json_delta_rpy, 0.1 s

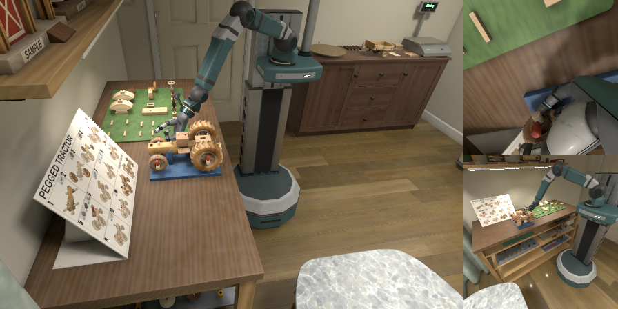R 424 -624 925, 44 -89 -10, 7 15 -99, 22, tips 16 24 125, 21 89 126, 6 34 76. Base. Camera 1428 -541 1560, -79 17 -59, 19 98 4

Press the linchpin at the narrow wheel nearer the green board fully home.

{}
